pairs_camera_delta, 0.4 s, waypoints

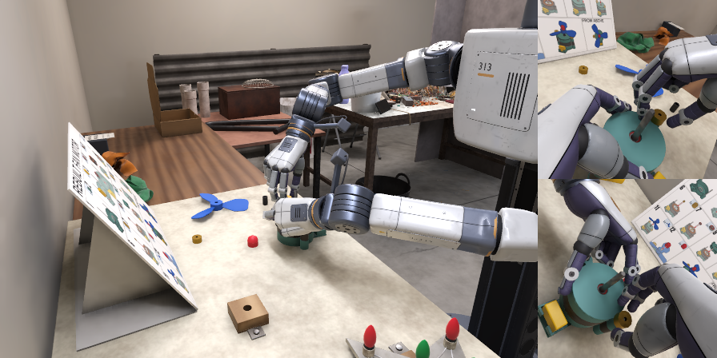R 44 41 896, -2 93 37, -61 29 -74, 28, tips 15 25 124, 24 68 126, 6 68 125, -10 40 66, -21 39 60. L 58 79 858, 10 23 97, 99 3 -11, 80, tips 15 2 126, 23 -94 127, 6 -91 125, -10 -43 56, -22 -42 51. Base. Camera 462, -2 -92 -38

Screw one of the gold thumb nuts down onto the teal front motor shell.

R: position x=+1 y=-1 z=+2 rotation rx=-0.1 ry=+0.6 rz=-1.6 grip=-26 thumb thumb_x=+0 thumb_y=+7 thumb_z=+0 index index_x=+0 index_y=-10 index_z=+0 middle middle_x=+0 middle_y=-9 middle_z=+0 ring ring_x=+0 ring_y=+0 ring_z=+0 little little_x=+0 little_y=+0 little_z=+0 | L: position x=+0 y=+0 z=+0 rotation rx=+0.0 ry=+0.1 rz=-0.4 grip=-15 thumb thumb_x=+3 thumb_y=-17 thumb_z=+2 index index_x=+0 index_y=+3 index_z=+1 middle middle_x=+0 middle_y=+11 middle_z=-1 ring ring_x=+0 ring_y=+1 ring_z=+0 little little_x=+0 little_y=+0 little_z=+0 | base forward=+0 left=+0 turn_left=+0.0
